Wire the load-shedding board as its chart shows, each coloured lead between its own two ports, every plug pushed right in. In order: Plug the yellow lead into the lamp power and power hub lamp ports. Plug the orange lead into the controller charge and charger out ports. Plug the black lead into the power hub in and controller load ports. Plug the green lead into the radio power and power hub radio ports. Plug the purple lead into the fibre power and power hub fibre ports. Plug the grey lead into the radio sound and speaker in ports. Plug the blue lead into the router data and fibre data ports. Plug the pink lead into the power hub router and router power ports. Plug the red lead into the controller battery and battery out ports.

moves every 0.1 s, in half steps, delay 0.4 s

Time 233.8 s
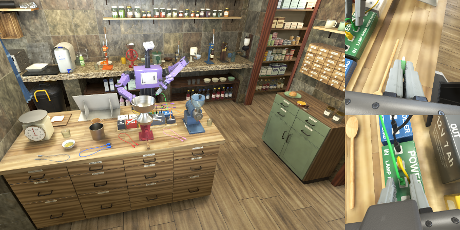C532 R443760680564575514522499402027e359720741 L461733732437574476465500593008e537667813

R490350505
R495358530499498502500
R504378560499498504500
R509424593497496510500 L502500501501504498500
R509478618498494514500 L507502498502510494500
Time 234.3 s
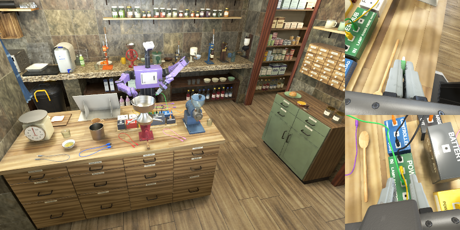C532 R440737678564575514522500402027e361710740 L461733732437574476464500593008e537667813

R496524628496492520500 L526510496504520489500
R478550629495490522500 L551518491505530483500
R457554623496490520500 L579530487506536481500
R445544617497490518500 L603538486505538478500
R438528604497492516500 L617544486503538478500e513534477
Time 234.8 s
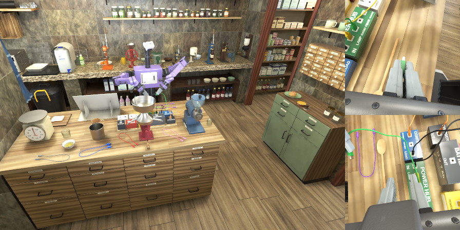C532 R441720693559579514524500403027e354701742 L461734732438576479468500595008e537667812

R440516590498492514500e436506530 L624546491503538478500e513536479
R454508565498494512500 L622546492500536479500e512534481
R473504540 L615546494500534479500e508530482
R488502519 L599540493500532481500
R496502507501498503500 L581534496500530481500
